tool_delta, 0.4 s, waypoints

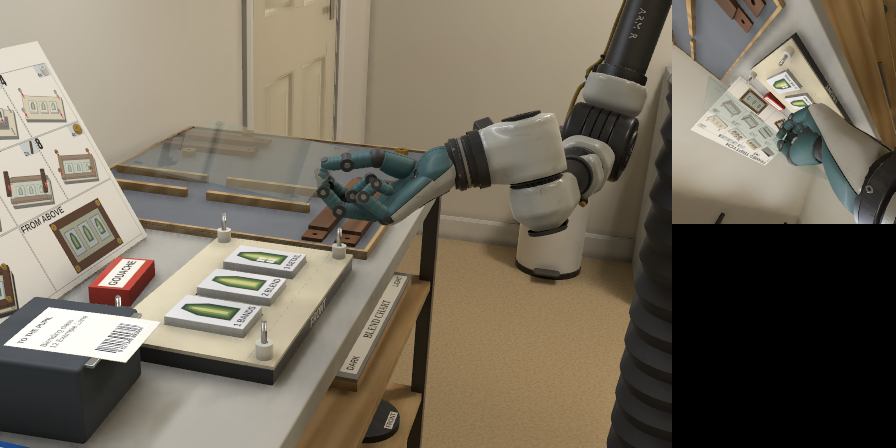R 2 264 895, -94 -34 2, -34 94 1, 0, tips 16 50 121, 23 63 124, 5 62 123, -10 43 56, -22 41 51. Base. Camera 434, 1 35 94, 100 -3 0

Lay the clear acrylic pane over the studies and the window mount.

R452502507500507498500t503530479i498484494m500486494r500500500l500500500 B500500500
